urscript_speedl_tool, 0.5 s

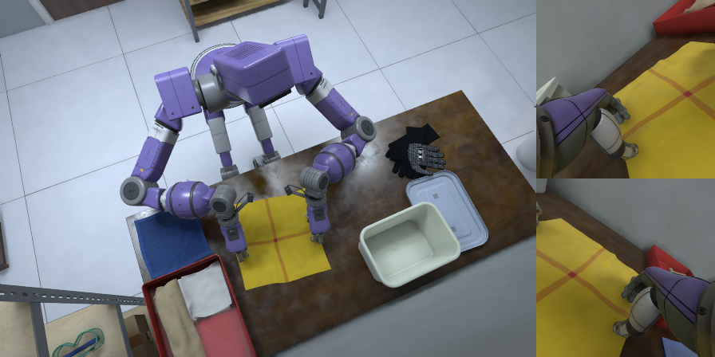R -94 1182 204, 1 100 -3, 25 -3 -97, 46, tips 15 17 124, 24 78 125, 6 77 125, -10 40 67. L 149 1182 260, 0 100 -2, -25 2 97, 47, tips 15 -16 124, 24 -78 125, 6 -78 125, -10 -40 66. Base. Camera 1200, 0 94 35, 100 0 0

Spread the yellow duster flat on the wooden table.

speedl(in_tool([0.000, 0.002, 0.011, 0.00, 0.00, 0.00]), a=5) # right
rq_move(135) # right
set_thumb([0.000, 0.003, 0.000]) # right
set_index([0.000, 0.000, 0.000]) # right
set_middle([0.000, 0.000, 0.000]) # right
set_ring([0.000, 0.000, 0.000]) # right
speedl(in_tool([0.001, -0.002, 0.011, 0.00, 0.00, 0.00]), a=5) # left
rq_move(133) # left
set_thumb([0.000, -0.003, 0.000]) # left
set_index([0.000, 0.002, 0.000]) # left
set_middle([0.000, 0.000, 0.000]) # left
set_ring([0.000, 0.000, 0.000]) # left
set_base([0.000, 0.000, 0.000])
